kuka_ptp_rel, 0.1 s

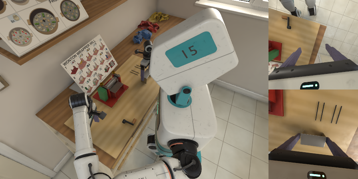R joints -57 61 70 130 -96 107 -144, 224 -475 922, -1 0 -100, -40 -92 0, 119. L joints 108 27 -90 92 -74 97 66, 459 99 1049, 0 0 -100, 0 100 0, 112. Torso joints 353. Base. Camera 213 401 1773, 8 -64 -77, -99 -12 0

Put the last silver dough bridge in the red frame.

R: PTP_REL {A1 -0.02, A2 -0.27, A3 0.07, A4 0.35, A5 -0.27, A6 -0.10, A7 0.00}
